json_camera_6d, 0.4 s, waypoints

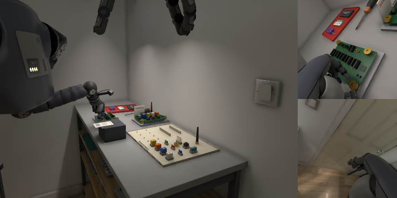R -10 -104 288, 0 98 22, 100 -2 6, 96, tips 15 -12 123, 21 106 124, 4 106 125, -13 107 122, -28 104 102. L -277 113 1176, 2 98 21, -6 21 -98, 15, tips 15 -25 124, 15 -68 125, 6 -43 74, -10 -40 63, -22 -40 57. Base. Camera 414, 0 -98 -21
{"right": {"position": [-0.010, -0.104, 0.288], "rotation": [-0.064, -0.215, 0.975, 0.998, -0.018, 0.061], "gripper": 0.096, "thumb": [0.015, -0.012, 0.123], "index": [0.021, 0.106, 0.124], "middle": [0.004, 0.106, 0.125], "ring": [-0.013, 0.107, 0.122], "little": [-0.028, 0.104, 0.102]}, "left": {"position": [-0.277, 0.113, 1.176], "rotation": [0.998, -0.003, -0.058, -0.056, 0.210, -0.976], "gripper": 0.015, "thumb": [0.015, -0.025, 0.124], "index": [0.015, -0.068, 0.125], "middle": [0.006, -0.043, 0.074], "ring": [-0.010, -0.040, 0.063], "little": [-0.022, -0.040, 0.057]}, "base": [0.000, 0.000, 0.000]}

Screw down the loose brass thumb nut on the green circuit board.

{"right": {"position": [-0.010, -0.104, 0.288], "rotation": [-0.064, -0.215, 0.975, 0.998, -0.017, 0.062], "gripper": 0.096, "thumb": [0.015, -0.012, 0.123], "index": [0.021, 0.106, 0.124], "middle": [0.004, 0.106, 0.125], "ring": [-0.013, 0.107, 0.122], "little": [-0.028, 0.104, 0.102]}, "left": {"position": [-0.276, 0.117, 1.177], "rotation": [0.805, -0.129, 0.579, 0.593, 0.166, -0.788], "gripper": 0.015, "thumb": [0.015, -0.025, 0.124], "index": [0.015, -0.068, 0.125], "middle": [0.006, -0.043, 0.075], "ring": [-0.010, -0.040, 0.066], "little": [-0.021, -0.040, 0.059]}, "base": [0.000, 0.000, 0.000]}
